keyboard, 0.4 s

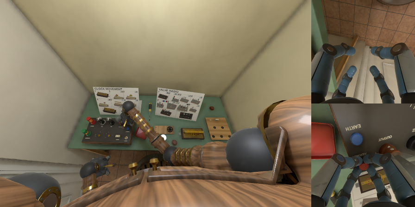R -239 886 380, -20 98 4, -50 -14 85, 17, tips 0 -16 177, 17 -4 178, 4 21 179, -19 2 177. L -416 956 37, -18 98 12, 78 22 -59, 59, tips 0 40 179, 39 0 179, 0 -39 179, -39 0 179. Base. Camera 990, 0 84 54, 100 0 0

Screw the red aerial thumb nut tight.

R> thumb -1 -17 10 index 27 -15 18 middle 11 31 19 ring -26 8 16
